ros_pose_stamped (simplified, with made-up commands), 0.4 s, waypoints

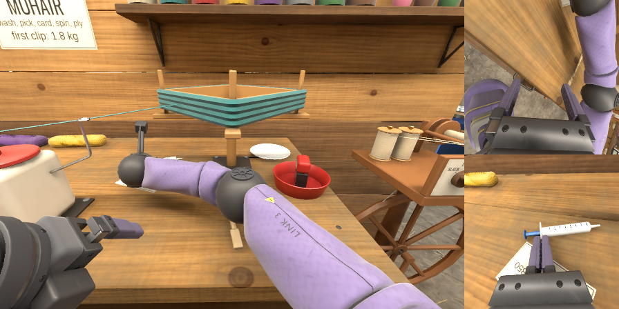R 655 -238 22, 84 -39 -38, -43 -90 -1, 2. L 353 -72 73, 38 -56 -74, -15 -82 54, 68. Head -46 24. Camera 146 -67 271, 63 -65 -41, -72 -70 0
right_pose: {position: {x: 0.6549, y: -0.2379, z: 0.0222}, orientation: {x: 0.810, y: -0.184, z: 0.544, w: 0.120}}
right_gripper: {position: 0.0016}
left_pose: {position: {x: 0.3534, y: -0.0717, z: 0.0734}, orientation: {x: 0.932, y: -0.015, z: 0.209, w: 0.295}}
left_gripper: {position: 0.0680}
head: {pan: -0.799, tilt: 0.421}

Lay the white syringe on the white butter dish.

right_pose: {position: {x: 0.6398, y: -0.2437, z: 0.0246}, orientation: {x: 0.798, y: -0.227, z: 0.537, w: 0.151}}
right_gripper: {position: 0.0000}
left_pose: {position: {x: 0.3533, y: -0.0716, z: 0.0735}, orientation: {x: 0.932, y: -0.015, z: 0.209, w: 0.295}}
